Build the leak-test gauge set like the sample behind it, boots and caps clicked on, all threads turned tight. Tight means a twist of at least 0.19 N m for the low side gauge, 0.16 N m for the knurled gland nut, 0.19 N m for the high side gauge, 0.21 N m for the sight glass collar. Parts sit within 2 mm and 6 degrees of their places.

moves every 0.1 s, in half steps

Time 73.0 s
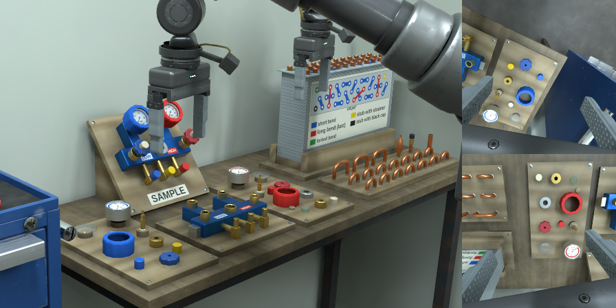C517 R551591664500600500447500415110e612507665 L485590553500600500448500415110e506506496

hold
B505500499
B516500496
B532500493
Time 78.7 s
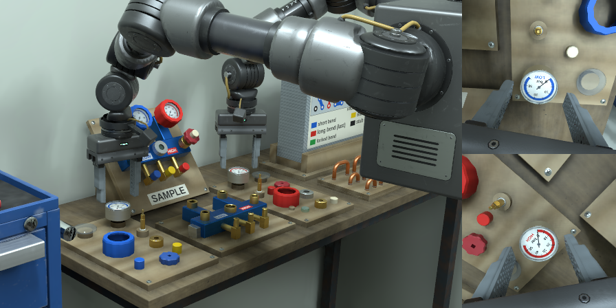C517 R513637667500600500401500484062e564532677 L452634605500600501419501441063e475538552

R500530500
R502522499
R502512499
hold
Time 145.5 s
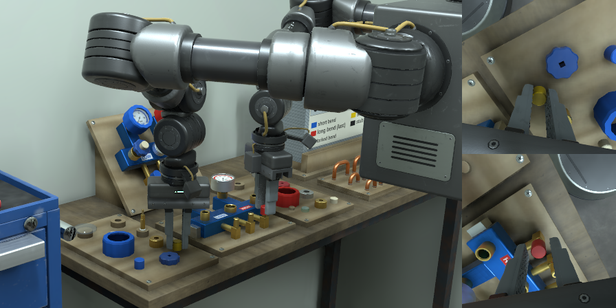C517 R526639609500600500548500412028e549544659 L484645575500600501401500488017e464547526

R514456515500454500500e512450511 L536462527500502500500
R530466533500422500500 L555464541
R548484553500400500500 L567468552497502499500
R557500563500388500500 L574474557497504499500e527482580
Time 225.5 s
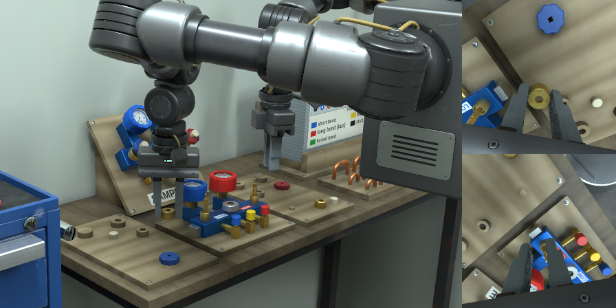C517 R531623629499600500531500405018e561529673 L480634586500600500400500490026e466539532

R601528550499502498514e560518564 L551448539498458501500
R598544546499502498500 L554454539500456500500e520472542
R594548542499502498507 L554460539502456499500e524466544
R576546534 L549470535500456500500e523472543
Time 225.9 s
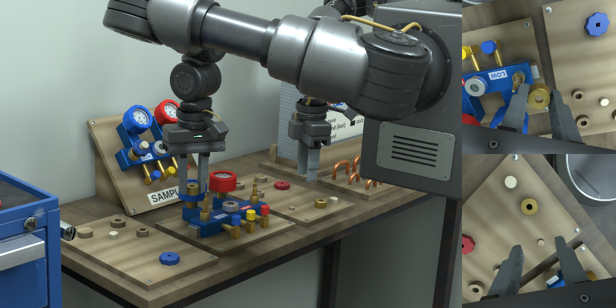C517 R551632639500600499530499405039e574535686 L491625595500600500408500460026e470533541

R561546528502502499500 L543484530499458498500
R538540518 L527498520499464498500
R520530509 L514510510502472499500
R507516503 L505510504502486499500
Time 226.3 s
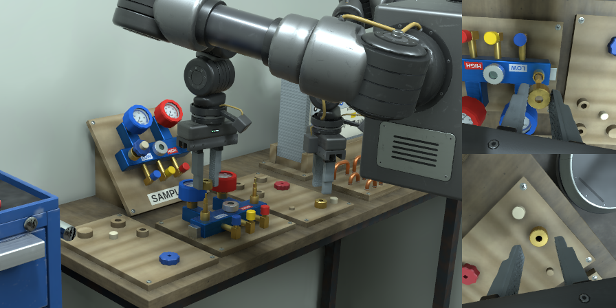C517 R558639642500600500529500404039e579542691 L496625598500600500420500440026e473533547

hold
L500500500500500500500
hold
L500500500
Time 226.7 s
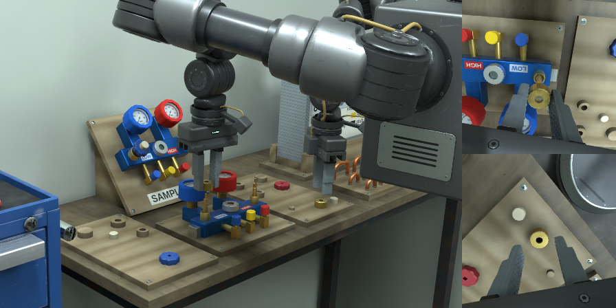C517 R558639642500600500529500404039e579543691 L496625599500600500420500439026e473533547

L502506499
L502512499
L502514499
L500512500
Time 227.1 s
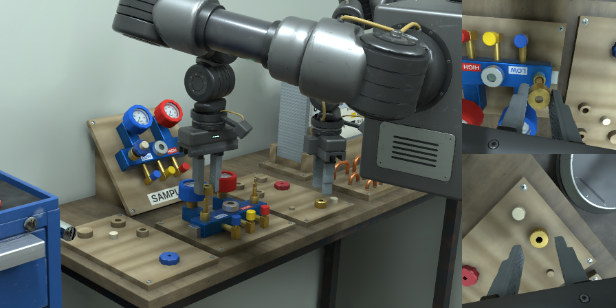C517 R558639642500600500529500404039e579543691 L496627598500600500420500440026e473535547

L500518500
L500526500
L500534500
L500538500
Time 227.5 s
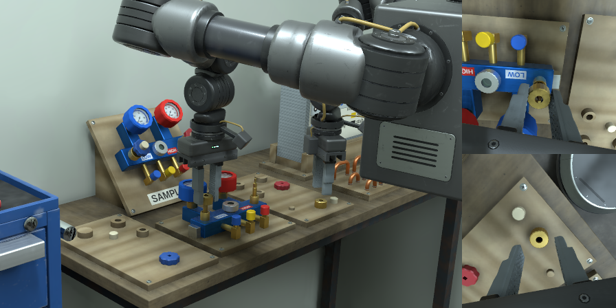C517 R558639642500600500529500404039e579543691 L496633599500600500420500440026e473539548

L500536500
L500528500
L500518500
L502510499
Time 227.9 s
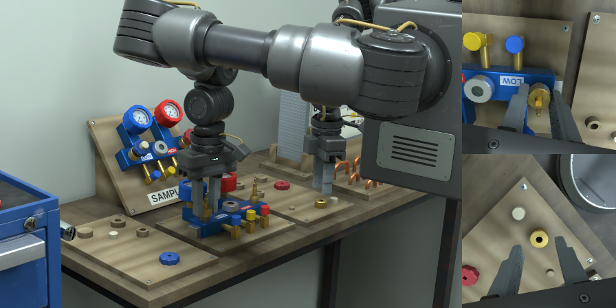C517 R558639642500600500529500404039e579543691 L496638598500600500420500440026e473543549

hold
hold
L502502499500546500500e502486503
L502502499500592500500
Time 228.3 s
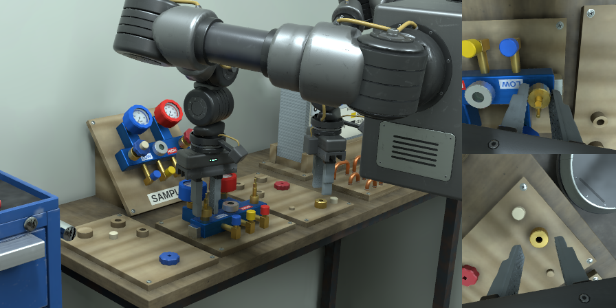C517 R558639642500600500529500404039e579543691 L496638598500600500410500457026e473543549

L502502499500616500500
L502502499500618500500e509476511
L502502499500618500500
L502502499500620500500
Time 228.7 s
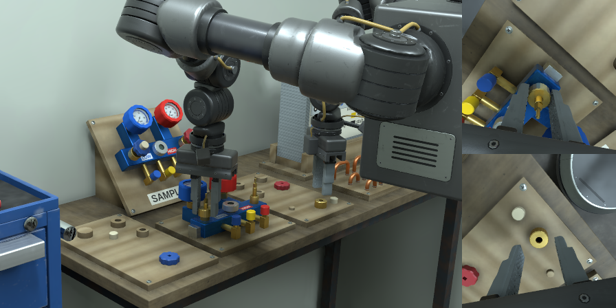C517 R558639642500600500529500404039e579543691 L496638598500600500408500538026e474538551

L502502499500618500500
L502502499500618500500e509478511
L502502499500618500500
L502502499500618500500e514472515
